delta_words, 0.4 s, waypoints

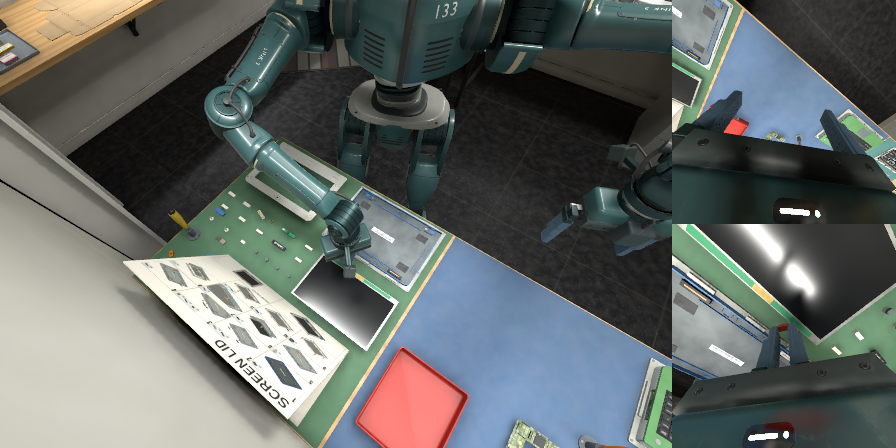R -6 750 303, 1 100 0, -95 1 -32, 13. L 411 510 229, 0 100 0, 97 0 -23, 110. Base. Camera 802, -4 88 47, 100 4 0

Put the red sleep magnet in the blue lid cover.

R right 48 near 1 cw 34 close 13 L right 0
